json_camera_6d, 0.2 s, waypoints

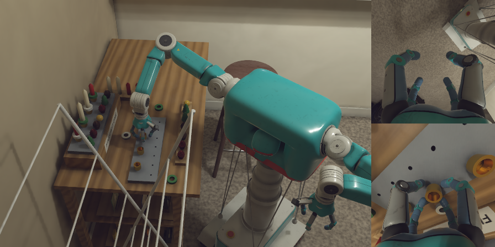R -197 55 1802, -1 72 70, -100 6 -7, 45, tips 0 -29 123, 29 0 123, 0 29 123, -29 0 123. L 436 323 1297, 1 72 70, -74 -46 49, 70, tips 0 42 123, 41 0 123, 0 -41 123, -42 0 123. Base. Camera 2100, 0 -72 -70
{"right": {"position": [-0.197, 0.055, 1.802], "rotation": [0.085, 0.694, -0.715, -0.996, 0.055, -0.065], "gripper": 0.045, "thumb": [0.000, -0.029, 0.123], "index": [0.029, 0.000, 0.123], "middle": [0.000, 0.029, 0.123], "ring": [-0.029, 0.000, 0.123]}, "left": {"position": [0.436, 0.323, 1.297], "rotation": [-0.673, 0.520, -0.525, -0.739, -0.463, 0.489], "gripper": 0.070, "thumb": [0.000, 0.042, 0.123], "index": [0.041, 0.000, 0.123], "middle": [0.000, -0.041, 0.123], "ring": [-0.042, 0.000, 0.123]}, "base": [0.000, 0.000, 0.000]}

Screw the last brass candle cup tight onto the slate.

{"right": {"position": [-0.197, 0.055, 1.802], "rotation": [0.565, 0.574, -0.593, -0.825, 0.389, -0.409], "gripper": 0.045, "thumb": [0.000, -0.029, 0.123], "index": [0.028, 0.000, 0.123], "middle": [0.000, 0.029, 0.123], "ring": [-0.029, 0.000, 0.123]}, "left": {"position": [0.436, 0.323, 1.297], "rotation": [-0.673, 0.520, -0.525, -0.739, -0.463, 0.489], "gripper": 0.070, "thumb": [0.000, 0.042, 0.124], "index": [0.042, 0.000, 0.123], "middle": [0.000, -0.042, 0.123], "ring": [-0.042, 0.000, 0.123]}, "base": [0.000, 0.000, 0.000]}
